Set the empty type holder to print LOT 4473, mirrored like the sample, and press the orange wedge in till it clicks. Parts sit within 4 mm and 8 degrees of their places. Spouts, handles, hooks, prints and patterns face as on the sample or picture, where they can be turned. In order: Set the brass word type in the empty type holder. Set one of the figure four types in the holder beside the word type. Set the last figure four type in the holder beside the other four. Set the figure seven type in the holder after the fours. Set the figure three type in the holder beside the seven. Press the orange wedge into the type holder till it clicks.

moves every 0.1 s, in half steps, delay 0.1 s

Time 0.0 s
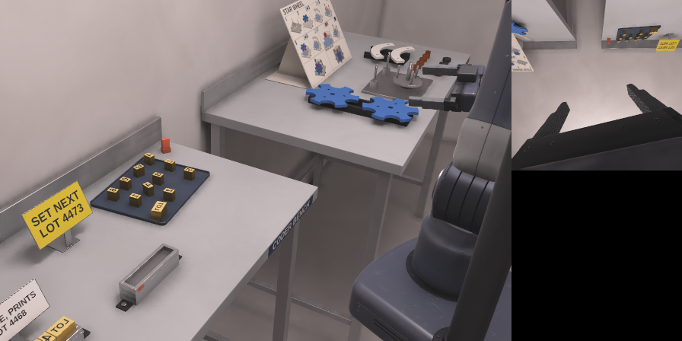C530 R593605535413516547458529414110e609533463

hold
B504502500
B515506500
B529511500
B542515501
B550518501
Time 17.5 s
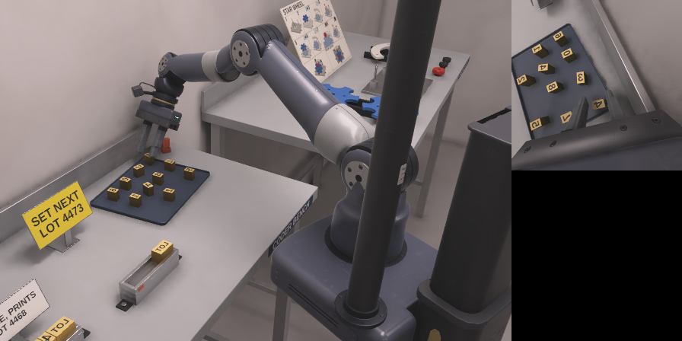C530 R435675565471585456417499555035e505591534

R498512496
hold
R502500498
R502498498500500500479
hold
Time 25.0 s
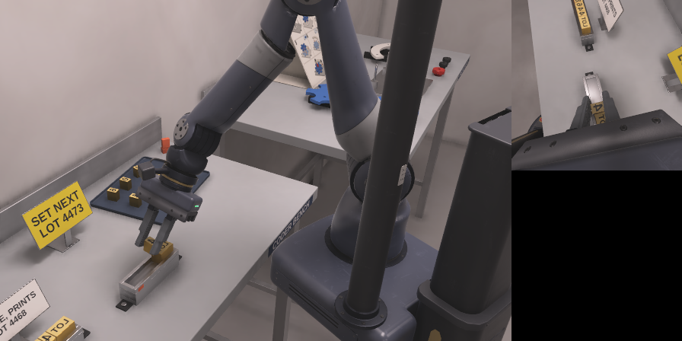C530 R456662453462584461413482546023e523541474

R500518502
R500514502
R502508502
hold
hold
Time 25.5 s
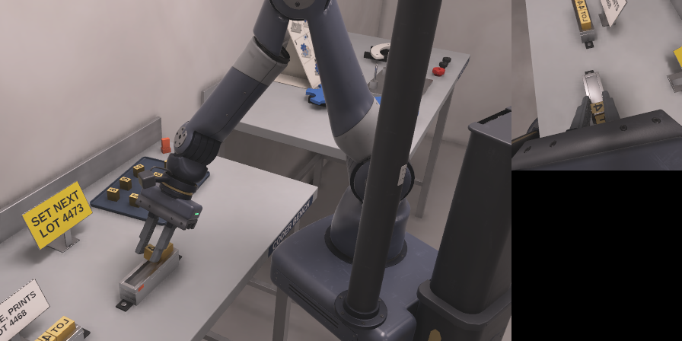C530 R456666453462584461413482546023e520543474

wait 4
R502500502
hold
hold
hold
R502500502498498502500
R504504504
R506506506498498502500
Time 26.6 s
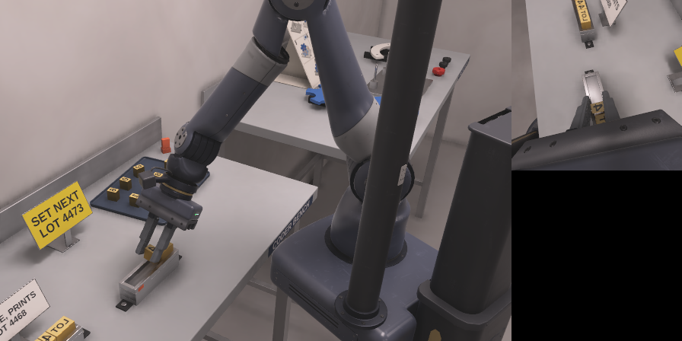C530 R456667453462583460413482545023e519543474

R506506508496498502500
R504506508
R504504504498500502500
R504504500
R506502500
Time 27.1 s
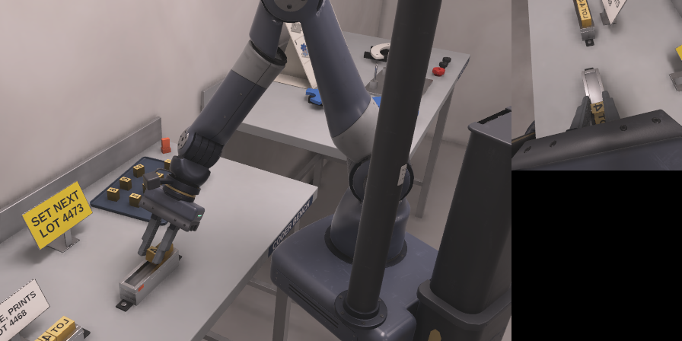C530 R457668454461582458413481545023e517544476

R506502500500500498500
R504502500498500494500
R500506502493500488500
R500506504491500484500
R500506504491500484500
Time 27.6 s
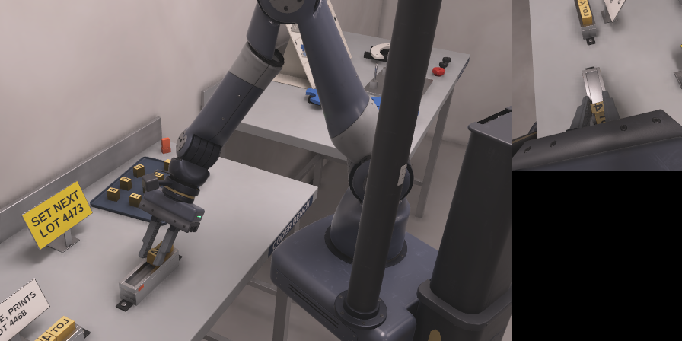C530 R457670454466583455411488545023e515546477

R502504506493500486500
R502504508496500490500
hold
R504500506500502498500
hold
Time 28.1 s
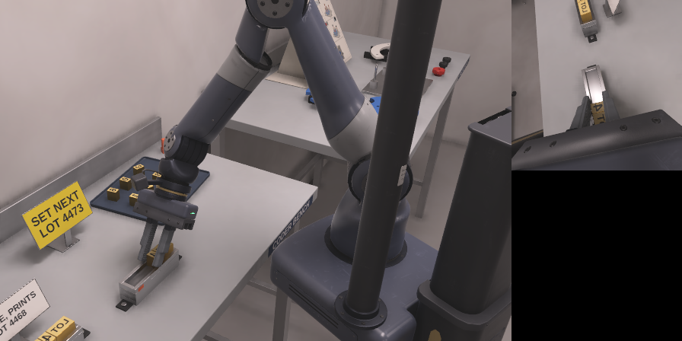C530 R457671454474583451411498545023e512548478

hold
R502498502500500500500
hold
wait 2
R502498500
hold
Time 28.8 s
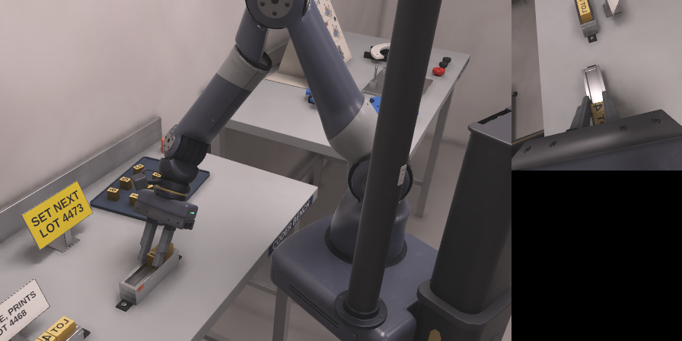C530 R457671454474583450411499545023e512548478

hold
R502498502
R502498502500500500510
R502498502500500500506
R502498502500500500505
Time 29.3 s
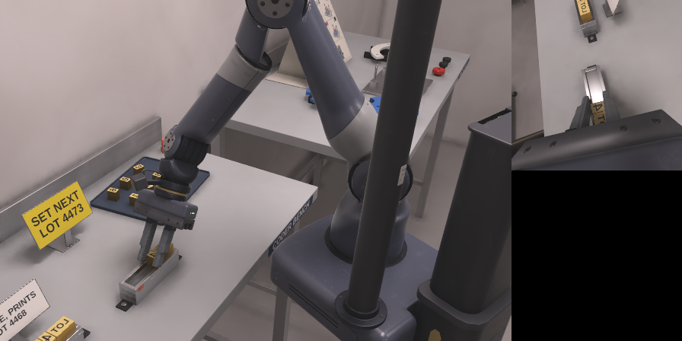C530 R457671454474583451411499545033e512548478

R502490502
R502480506
R503468514502502500500
R499460522
R492466550502506502500
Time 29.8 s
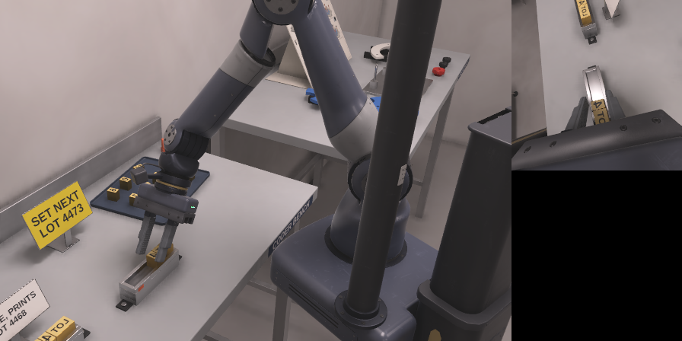C530 R457666456474583452411499546034e518544479

R486480581502510502500
R483492609504514500500
R480498623504516498500
R478500629504516498500
R478500629504516500500
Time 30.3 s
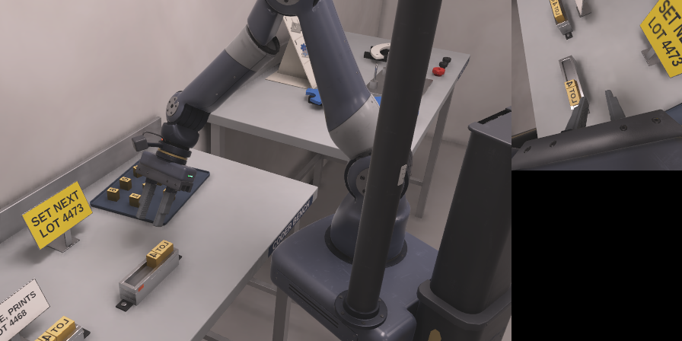C530 R452662482469585457417498555034e518546490

R478498631504516498500
R478498629504516498500
R478504627502514498500
R480510623502514496500
R482520597502512496500
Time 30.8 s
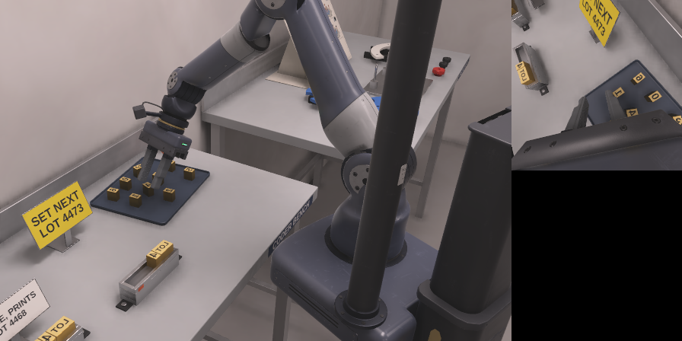C530 R445663518465586463425498566034e515554506

R487530565502508498500
R492534534
R494528510
R498516500
R502506498500502500500
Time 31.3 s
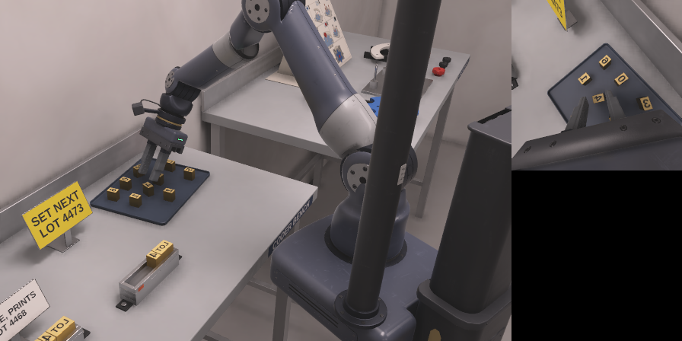C530 R442671530465587466428499570034e511561513

hold
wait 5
R502498498
hold
hold
hold
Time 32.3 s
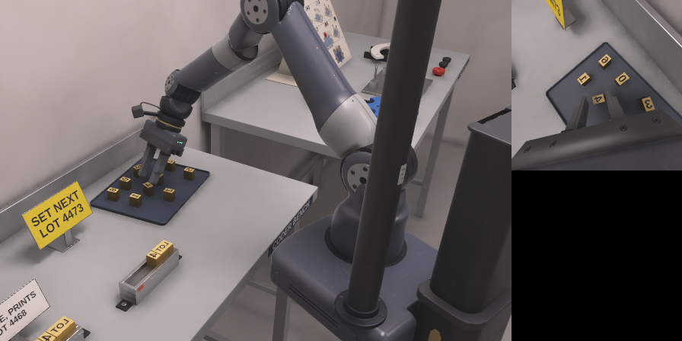C530 R442671530465587466429499570034e511561513

R498508494
R492518490500502500500
R492524490
R496524492
R498518496
R500510498
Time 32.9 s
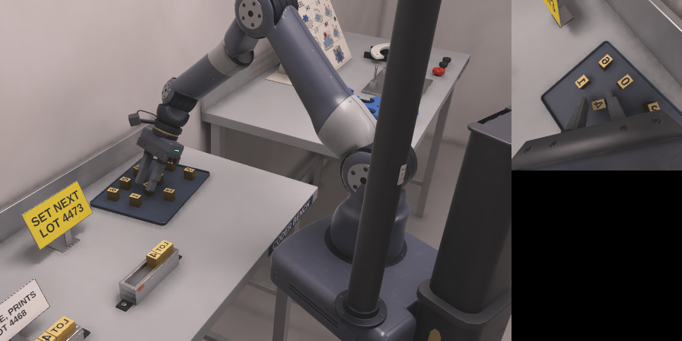C530 R440677528465587466430499571034e508564513

R502504498
hold
hold
R502498500500500500479
hold
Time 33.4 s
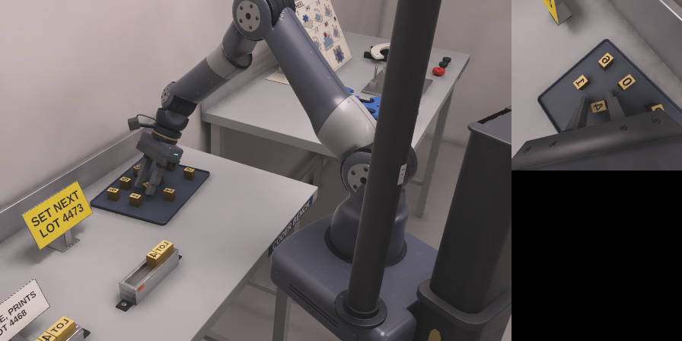C530 R440678528465587466430499571030e507564513

hold
hold
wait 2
R502484500
R502468500
R504450496
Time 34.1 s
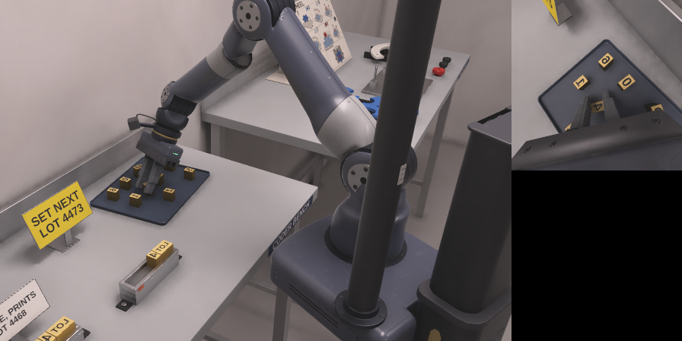C530 R440676528465587466430499571023e509563512

R505438488502498502500
R510440461502496504500
R515450433502492506500
R520470403504488506500
R523488385506486506500
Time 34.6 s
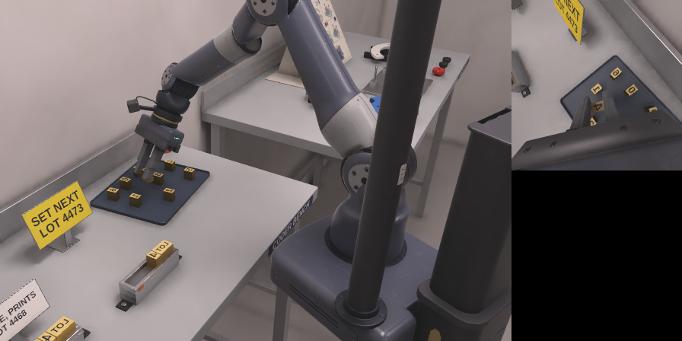C530 R442662517463587467427495568023e516551501

R524498377506486508500
R526498373504486508500
R528498371504484506500
R528498373504484506500
R526498373504484506500
